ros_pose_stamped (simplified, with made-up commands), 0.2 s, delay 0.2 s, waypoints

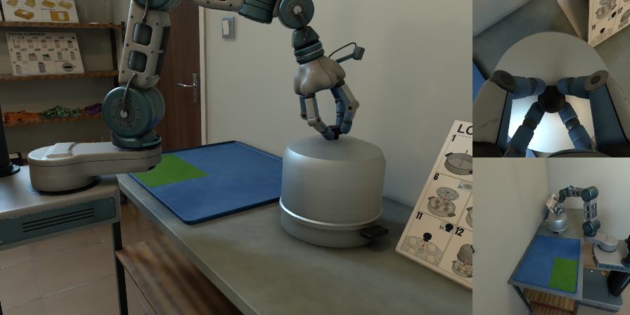R 569 -335 1059, 32 -21 -92, -93 -24 -27, 30, tips 0 -23 156, 24 0 157, 0 26 157, -25 0 157. Base. Camera -79 -905 1243, 54 79 -29, 83 -56 1
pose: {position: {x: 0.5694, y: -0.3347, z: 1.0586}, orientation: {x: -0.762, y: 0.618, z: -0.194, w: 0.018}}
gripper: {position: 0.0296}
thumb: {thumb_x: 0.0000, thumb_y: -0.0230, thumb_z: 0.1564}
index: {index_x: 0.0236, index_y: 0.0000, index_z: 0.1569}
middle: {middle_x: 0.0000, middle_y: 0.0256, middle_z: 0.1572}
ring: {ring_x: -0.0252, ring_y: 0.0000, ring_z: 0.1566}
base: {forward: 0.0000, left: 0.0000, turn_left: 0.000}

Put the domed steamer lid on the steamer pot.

pose: {position: {x: 0.5683, y: -0.3340, z: 1.0592}, orientation: {x: -0.763, y: 0.618, z: -0.190, w: 0.014}}
gripper: {position: 0.0516}
thumb: {thumb_x: 0.0000, thumb_y: -0.0365, thumb_z: 0.1569}
index: {index_x: 0.0354, index_y: 0.0000, index_z: 0.1575}
middle: {middle_x: 0.0000, middle_y: 0.0342, middle_z: 0.1575}
ring: {ring_x: -0.0340, ring_y: 0.0000, ring_z: 0.1568}
base: {forward: 0.0001, left: 0.0000, turn_left: -0.001}
